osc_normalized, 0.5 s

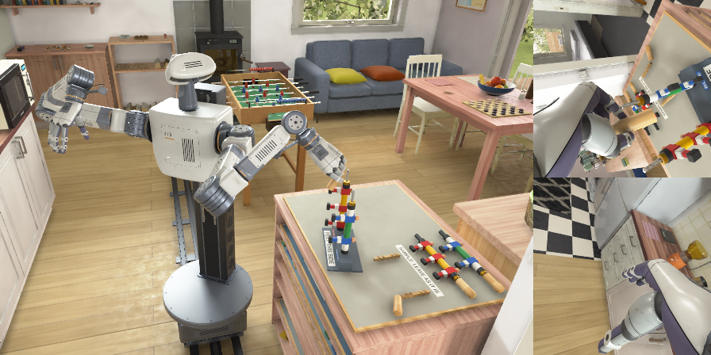R 360 -271 355, 0 0 -100, 100 0 0, 96, tips 15 -12 123, 21 106 124, 4 106 125, -13 107 122, -28 104 102. L 215 607 330, -57 41 -71, -71 -68 18, 9, tips 15 -30 124, 15 -63 125, 7 -45 62, -10 -43 56, -22 -42 51. Base. Camera 1312 746 932, -82 -28 -49, -33 94 2

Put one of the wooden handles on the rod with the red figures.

[0.000, 0.000, 0.000, 0.000, 0.000, 0.000, -1.00, 0.000, 0.000, 0.000, 0.000, 0.000, 0.000, 0.000, 0.000, 0.000, 0.000, 0.000, 0.000, 0.000, 0.000, 0.000, -0.339, 0.026, 0.176, 0.427, 0.208, 0.315, 1.00, 0.000, 0.000, 0.000, 0.000, 0.000, 0.000, 0.000, 0.000, 0.000, 0.000, 0.000, 0.000, 0.000, 0.000, 0.000, 0.000, 0.000, 0.000]
